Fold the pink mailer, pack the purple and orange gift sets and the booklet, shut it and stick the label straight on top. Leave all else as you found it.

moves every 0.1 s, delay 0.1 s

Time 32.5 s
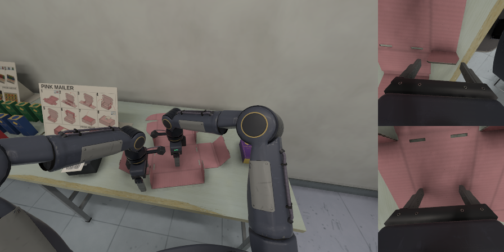C541 R484649364500600500488500599090e544562321 L453645334500600500512500401100e419545277

hold
hold
R501499499
hold
R501499500
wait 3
R500504499 L506502501
R500510498500499500500 L512504504
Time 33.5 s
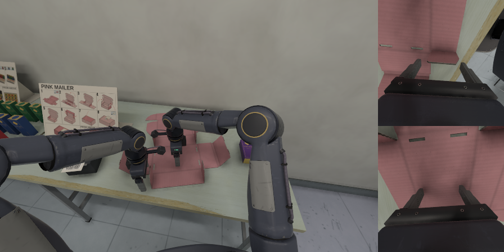C541 R485649364500600500488500599090e544562321 L453645334500600500512500401100e419545277

R500513499 L516505505
R500512499 L514503505
R500511499 L509497506
L502489508500499500500
L499485509
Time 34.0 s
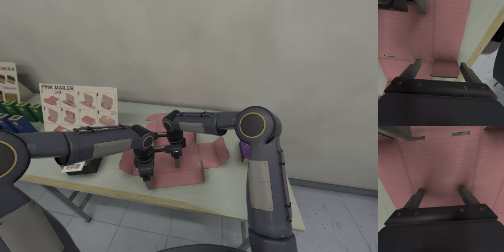C541 R484651364500600500487500599090e543563322 L459646338500600500512500401100e421546283

L499484508
L499483511
L498483514501500500494
L498484516
R500500500 L501504495500500500500
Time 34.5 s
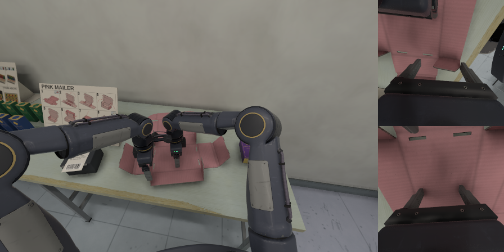C541 R484651365500600500488500599090e543563322 L458638343500600499513499401101e422546283

hold
hold
hold
hold
hold
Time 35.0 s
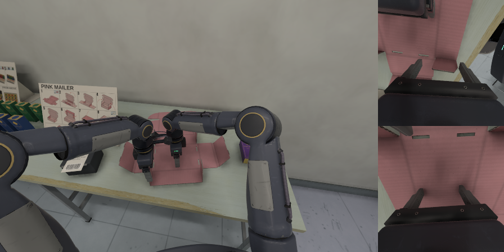C541 R484651364500600500487500599090e543563322 L459639341500600499513499401095e422546282

hold
R501502498 L500503496501502500505
R501503498 L499506493501505500500
R501505498 L499511494501504500500
R501507499 L500514497
L500512499
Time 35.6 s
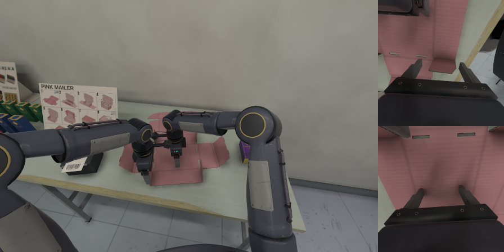C541 R484651364500600500487500599090e543563322 L459642339500600500508500400099e421546281

L500506500
L500502500
hold
hold
hold
L501498501
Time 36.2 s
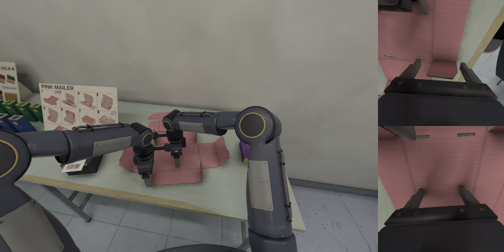C541 R484651365500600500487500599090e543563322 L458646339500600500508500400100e421547283

L500496503
L500496504
L500496504
L500495503
L500494503
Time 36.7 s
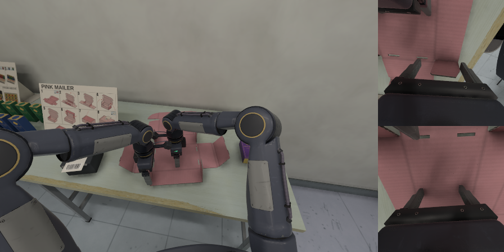C541 R484651365500600500487500599090e543563322 L458644341500600500508500400100e421547284

L500494502
L500494502
L500494502
L501494503
L501494503
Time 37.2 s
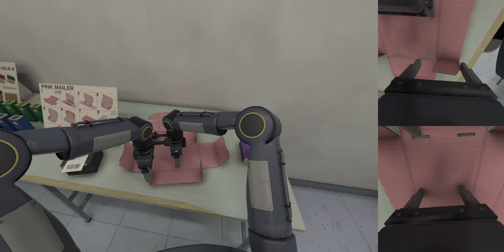C541 R484651365500600500487500599090e543563322 L458641342500600500508500400100e421547283

L500494503
L500495503
L500495504
L500495504
L499494504
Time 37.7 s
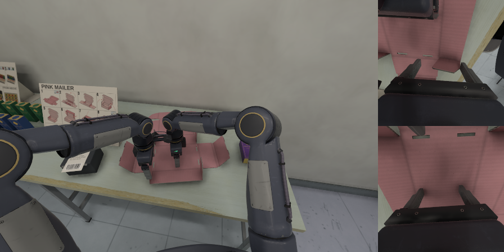C541 R484651365500600500487500599090e543563322 L458639344500600500508500400101e422547284

L500495503
L500497502
hold
hold
L499494509501500500494
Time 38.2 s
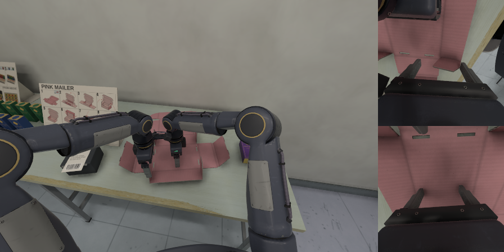C541 R484651365500600500487500599090e543563322 L458637345500600500508500400101e422547284

L499488517501500500485
L499487521
R501507498 L498491522
L498496525
L498499526
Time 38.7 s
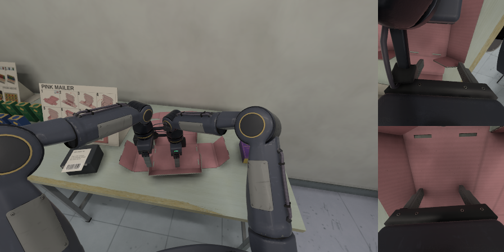C541 R484651365500600500488500599090e543563322 L458632353500600499508499400087e423548287

L498504525
L497507523
L498509519
L498509513
L499508508
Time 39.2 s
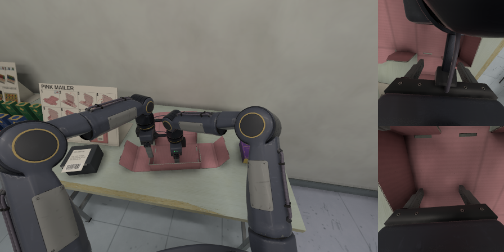C541 R484651365500600500488500599090e543563322 L457633365500600499508499400086e425554296

L499507504
L499505501
hold
hold
R500502500500503500500 L499506501501501500500
R500494502500506500490 L499506502501502500500
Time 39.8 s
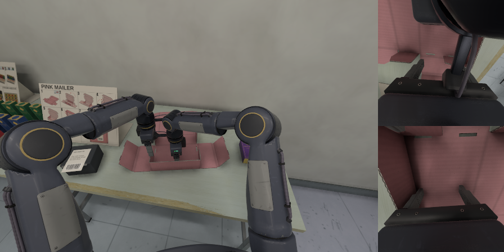C541 R484651365500600500488500599090e543563322 L457634367500600500508500400086e425555298

R499477501498506502500
R497458496496503504500 L499505499501501501500
R496450493494501505500
R495454489494500506500
R495472475495500507500
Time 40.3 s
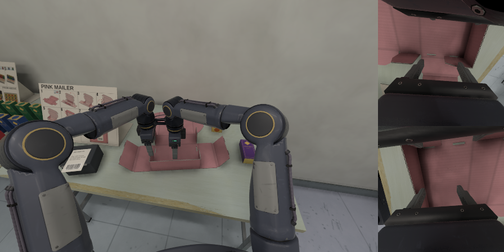C541 R483635363494600494494506600080e545560319 L457634367500600500507500400085e426556298

R496494463498501507500
R497521472499501506500
R497539492499500505500
R498544505499500503500
R499535507
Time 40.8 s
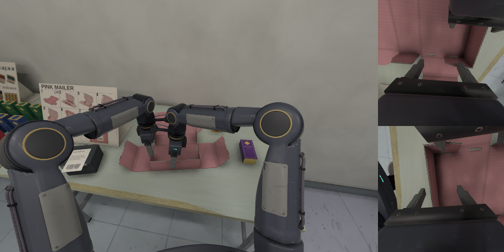C541 R481641354484598490494509599080e551557316 L457634367500600500507500400085e425556298

R500526505
R500518503
R500511501
R500509500
R500509500
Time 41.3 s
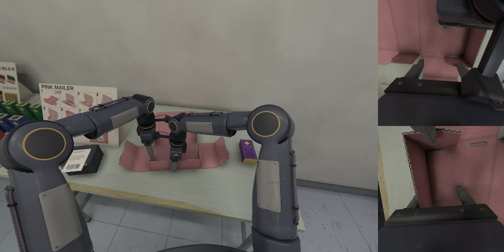C541 R480650356483598491494508600079e549561321 L456634368500600500506500400085e425556299

hold
L499505499
hold
L499503500500500500515
L499494507
L498484518
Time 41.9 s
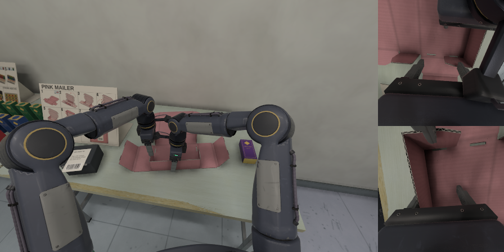C541 R480650356483598492494507600078e549561321 L456634368500600499506499400086e426556299

L496481534
L495487547501500499500
L495499552
L495509548
L497526532
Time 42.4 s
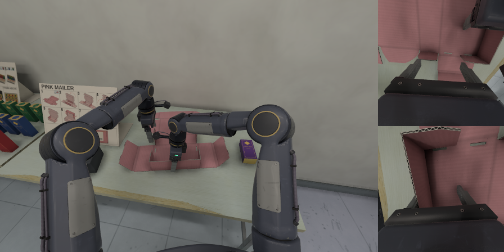C541 R480650356483598493494506600079e549561320 L454628386501600500506500400100e432567311

L499542513
L499539500
L500523497
L500509498
L500505499
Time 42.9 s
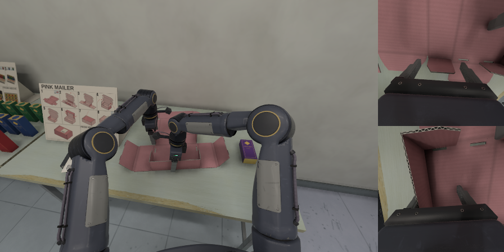C541 R480650356483598493494506600079e549561320 L454643394501600500506500400100e435577318

hold
hold
hold
L500504496
L500507492
L500500490
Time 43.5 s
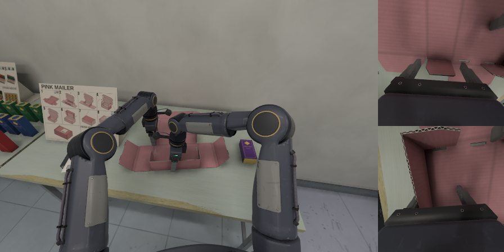C541 R480650356483598493494506600079e549561320 L454645393501600500506500400100e434577318

L501490490
L501485490
L501484490
L501484488
L501484485499500500493
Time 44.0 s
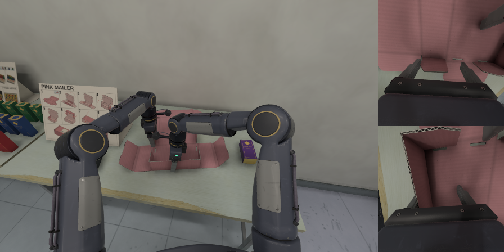C541 R480650356483598493494506600079e549561320 L454641389501600501507501400102e432571313

L502485483
L502487481498500500484
L502488478495500500500
L502491475492500500500
L502495474488501499500
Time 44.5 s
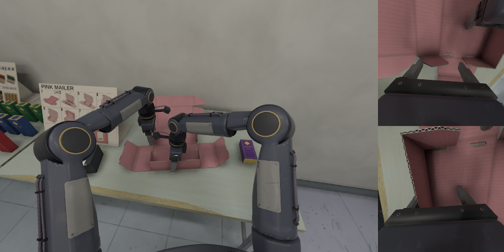C541 R480650356483598493494506600079e549561320 L454633382501600501507501400088e429563307

L502497472487501499500
L502503473490500500500
L502508474495500500500
L501512478501500500500
L500514482505500500497
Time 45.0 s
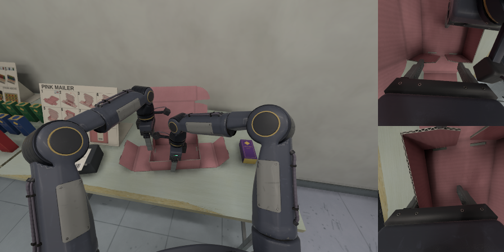C541 R480650356483598493494506600079e549561320 L456631370502599489507489401086e428560304

L500514489507500501500
L499512496507500501477
L499510500
L499507501500500500500
L499506502
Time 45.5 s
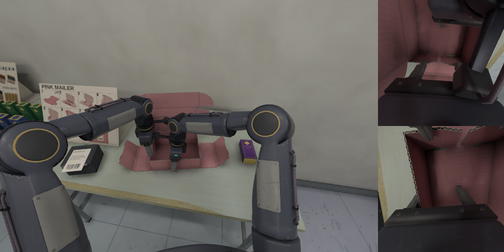C541 R480650357483598493494506600079e549561321 L456634365501600500507500400066e425554296

L499506503
L499506503
L499507503
hold
hold
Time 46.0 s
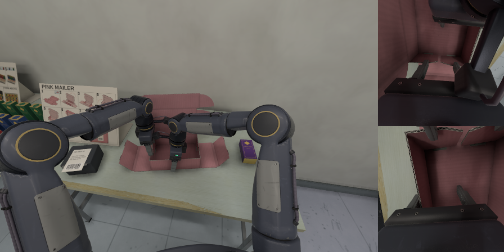C541 R480650357483598493494506600079e549561321 L456635366501600500507500400063e425555297

R501486498500500500500
R501464497503500500500
R500445497504499501500
R503442498503502501460 L499507500499500500506
R521461503499517500460
